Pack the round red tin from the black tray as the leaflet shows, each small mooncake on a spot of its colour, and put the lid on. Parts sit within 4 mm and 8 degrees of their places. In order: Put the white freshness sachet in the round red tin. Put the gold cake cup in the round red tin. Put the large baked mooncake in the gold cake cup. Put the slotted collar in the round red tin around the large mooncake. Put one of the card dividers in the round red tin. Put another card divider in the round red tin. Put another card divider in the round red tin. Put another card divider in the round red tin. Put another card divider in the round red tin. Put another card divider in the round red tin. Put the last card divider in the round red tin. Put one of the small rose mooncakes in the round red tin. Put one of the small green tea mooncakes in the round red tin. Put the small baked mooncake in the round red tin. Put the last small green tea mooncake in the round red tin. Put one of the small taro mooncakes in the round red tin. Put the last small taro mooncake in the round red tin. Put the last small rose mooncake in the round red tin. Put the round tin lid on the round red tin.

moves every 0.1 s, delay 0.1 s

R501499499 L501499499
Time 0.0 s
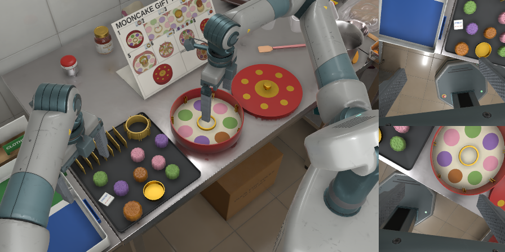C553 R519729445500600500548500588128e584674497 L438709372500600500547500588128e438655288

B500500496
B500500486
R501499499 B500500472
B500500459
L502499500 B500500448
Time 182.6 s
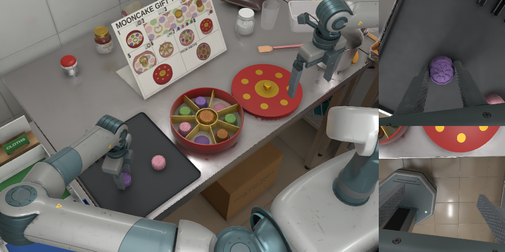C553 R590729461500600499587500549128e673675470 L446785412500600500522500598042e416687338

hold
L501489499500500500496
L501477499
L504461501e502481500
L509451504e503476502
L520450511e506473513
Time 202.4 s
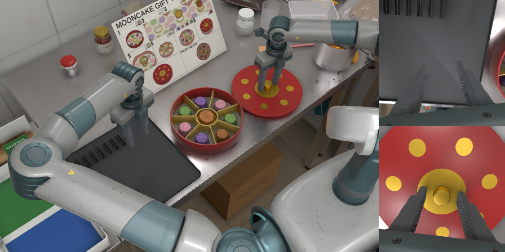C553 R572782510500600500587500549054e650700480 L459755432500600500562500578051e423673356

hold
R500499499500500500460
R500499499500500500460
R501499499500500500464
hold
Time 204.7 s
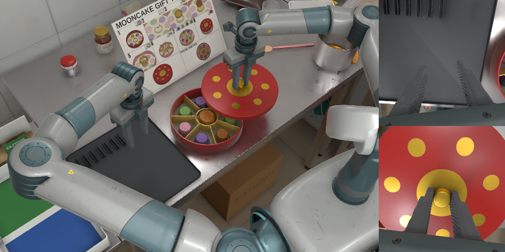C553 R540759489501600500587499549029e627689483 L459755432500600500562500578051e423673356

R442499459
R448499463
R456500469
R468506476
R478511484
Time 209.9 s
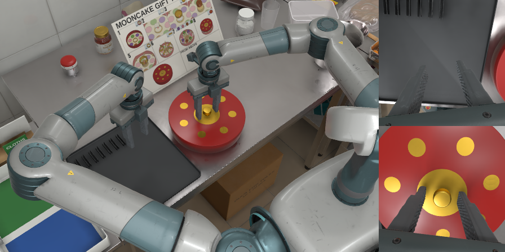C553 R514773471500600500587500549056e598696479 L459755432500600500562500578051e423673355

R503475500499500501503
R504464501499500501515
R509457505
R516453511500500500509
R523456517
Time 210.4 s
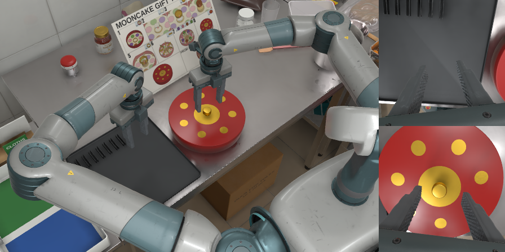C553 R515761472499600500587501549080e600691480 L459755432500600500562500578051e423673355

R529461521
R530470521
R528477520
R522483516
R516488512
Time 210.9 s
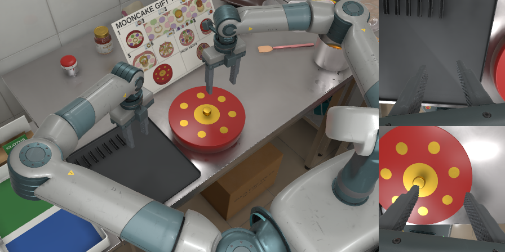C553 R526748480499600500587501549080e610684481 L459755432500600500562500578051e423673355

R511492507
R506496503
hold
hold
hold
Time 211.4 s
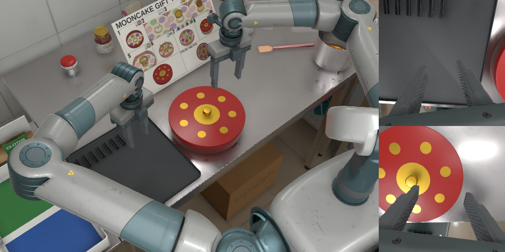C553 R529746483500600500587500549080e614682481 L459755432500600500562500578051e423673355

hold
hold
R500499499
hold
hold
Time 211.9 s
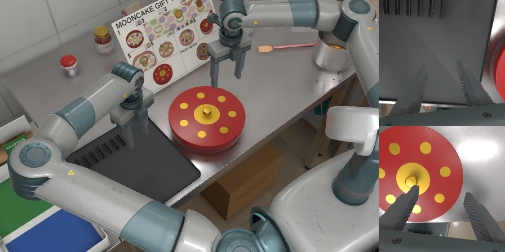C553 R529746483500600500587500549080e614682481 L459755432500600500562500578051e423673355

hold
hold
hold
hold
hold
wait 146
done
